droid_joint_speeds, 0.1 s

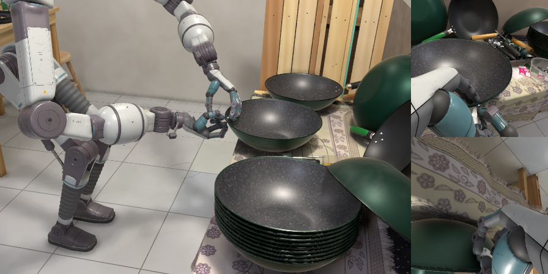R joints 39 27 -57 97 -70 -25 -61, 659 29 634, 88 22 42, 27 50 -82, 0, tips 14 49 133, 36 64 134, 9 55 93. L joints 74 51 -80 111 30 -34 87, 622 45 652, -12 -58 -81, -99 6 10, 66, tips 27 -31 153, 27 -114 155, 11 -122 156. Torso joints 394. Base. Camera 923 -1479 1347, -20 87 -46, 97 23 2

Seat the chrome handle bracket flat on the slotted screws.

[0.00, 0.00, 0.00, 0.00, 0.00, 0.00, 0.00, 1.00, 0.010, -0.009, -0.006, 0.000, 0.000, 0.000, 0.000, 0.000, 0.000, 0.00, 0.00, 0.00, 0.00, 0.00, 0.00, 0.00, 0.49, 0.000, 0.000, 0.000, 0.020, -0.005, -0.002, 0.000, 0.000, 0.000, 0.000, 0.000, 0.000, 0.00]
